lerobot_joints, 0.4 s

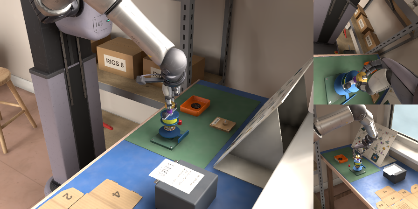R joints 121 22 23 91 1 -54 -122, 446 -82 129, 1 0 -100, -51 86 0, 22, tips 12 22 104, 20 56 105, 5 57 105, -8 34 49. Torso joints 744. Base. Camera 932 -831 652, -50 70 -51, 82 57 -1
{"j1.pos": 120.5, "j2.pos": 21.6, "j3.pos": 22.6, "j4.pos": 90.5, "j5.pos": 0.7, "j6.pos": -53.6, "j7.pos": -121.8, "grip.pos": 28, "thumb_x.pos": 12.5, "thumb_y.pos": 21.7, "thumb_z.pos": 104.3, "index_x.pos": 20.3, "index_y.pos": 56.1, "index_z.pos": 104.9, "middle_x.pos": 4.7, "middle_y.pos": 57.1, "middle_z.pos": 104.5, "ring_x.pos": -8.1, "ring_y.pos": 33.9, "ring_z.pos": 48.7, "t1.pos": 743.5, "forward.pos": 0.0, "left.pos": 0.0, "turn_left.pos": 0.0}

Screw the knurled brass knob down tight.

{"j1.pos": 130.7, "j2.pos": 30.5, "j3.pos": 17.6, "j4.pos": 115.1, "j5.pos": 19.6, "j6.pos": -8.5, "j7.pos": -97.2, "grip.pos": 9, "thumb_x.pos": 14.7, "thumb_y.pos": 44.0, "thumb_z.pos": 97.1, "index_x.pos": 18.7, "index_y.pos": 46.6, "index_z.pos": 102.2, "middle_x.pos": 4.4, "middle_y.pos": 46.7, "middle_z.pos": 100.7, "ring_x.pos": -8.1, "ring_y.pos": 34.7, "ring_z.pos": 48.1, "t1.pos": 743.4, "forward.pos": 0.0, "left.pos": 0.0, "turn_left.pos": 0.0}
